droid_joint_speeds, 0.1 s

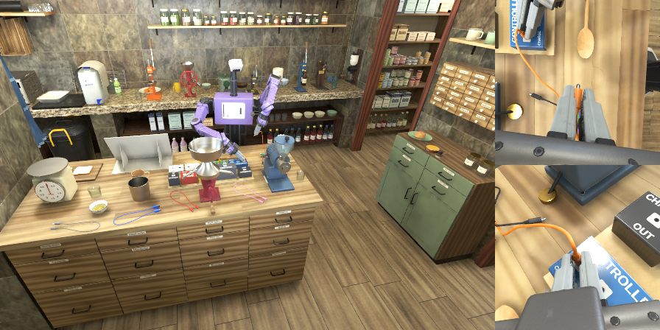R joints 74 13 105 61 83 57 128, 651 88 78, 24 73 -64, 95 -30 1, 11. L joints 158 17 11 94 22 -74 119, 520 188 225, 3 -35 -94, -100 -8 0, 11. Torso joints 759. Base. Camera 2428 117 1128, -85 0 -53, 0 100 1

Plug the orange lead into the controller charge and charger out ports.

[0.00, 0.05, -0.01, 0.09, -0.02, -0.02, 0.06, 1.00, 0.05, 0.00, -0.01, 0.06, -0.01, 0.02, 0.00, 1.00, 0.001, 0.000, 0.000, 0.00]
